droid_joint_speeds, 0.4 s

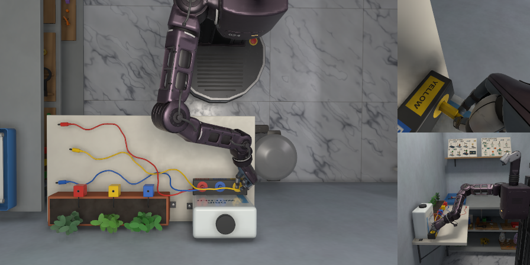R joints 92 15 -122 93 12 -55 33, 617 11 73, 79 -41 -46, 40 91 -12, 0, tips 11 32 104, 13 47 105, 5 37 55, -8 34 49, -18 34 44. Torso joints 662. Base. Camera 399 -160 1207, 2 2 -100, 0 100 2

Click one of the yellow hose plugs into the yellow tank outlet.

[0.00, 0.00, -0.01, 0.00, 0.00, 0.00, 0.01, 1.00, -0.003, -0.009, 0.007, -0.003, 0.013, 0.008, 0.000, 0.003, -0.005, -0.002, 0.004, -0.003, 0.000, 0.000, 0.000, 0.005, 0.000, 0.000, 0.000]
